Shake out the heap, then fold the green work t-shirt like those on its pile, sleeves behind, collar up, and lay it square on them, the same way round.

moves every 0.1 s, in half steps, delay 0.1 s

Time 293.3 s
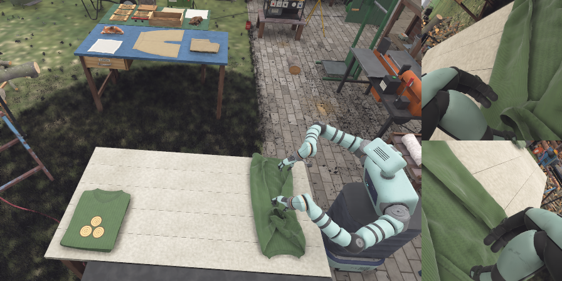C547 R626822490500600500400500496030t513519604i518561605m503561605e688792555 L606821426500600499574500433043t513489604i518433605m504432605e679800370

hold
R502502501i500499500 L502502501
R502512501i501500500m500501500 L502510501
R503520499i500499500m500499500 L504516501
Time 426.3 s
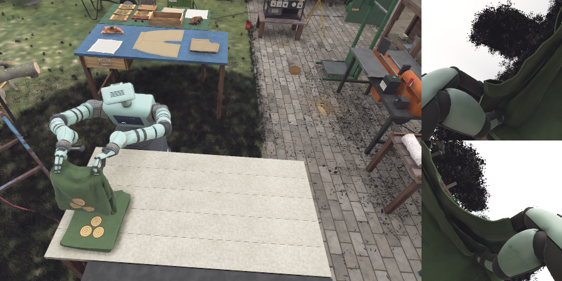C547 R337750424495553416523418447004t515535603i518551606m508552606e289770529 L382749422495553416529582550001t514463602i517449605m506449605e442768520

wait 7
B502500500
B511500499
B522500498
B528500498
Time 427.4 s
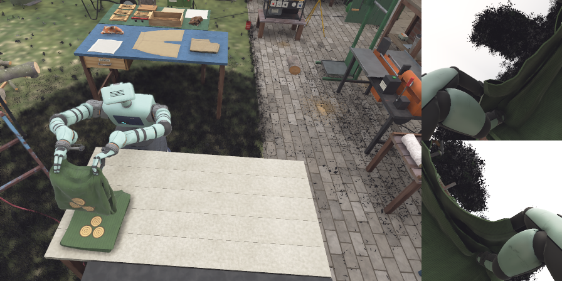C547 R336749424495553415523418447004t515535603i518551606m508552606e289770527 L382748422495553415529582550001t514463602i517449605m506449605e442768518

B524500499
B514500499
hold
hold
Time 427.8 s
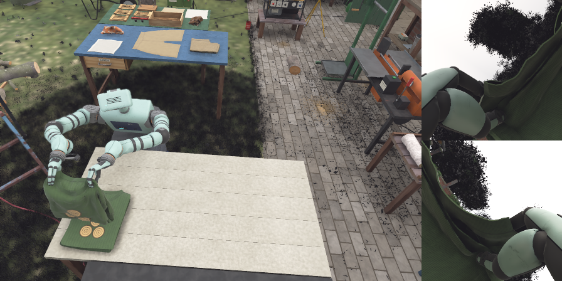C547 R334751411495554416523419446004t515535603i518551606m508552606e288770518 L380751408495554416529581550001t514463602i517449605m506449605e441768508

hold
hold
hold
hold
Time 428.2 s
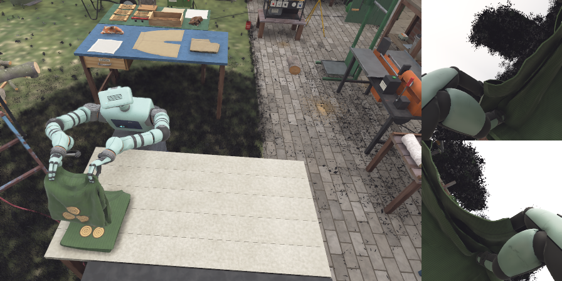C547 R335750413495553416523418447004t515535603i518551606m508552606e288770518 L380749411495553416529582550001t514463602i517449605m506449605e441768509

hold
hold
hold
hold
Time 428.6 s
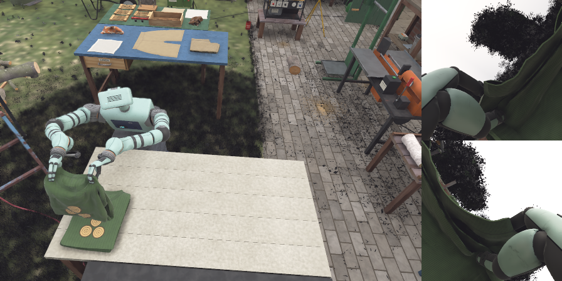C547 R335749414495553416523418447004t515535603i518551606m508552606e288770518 L381749411495553415529582550001t514463602i517449605m506449605e441768509

hold
hold
hold
R499490508 L502490507
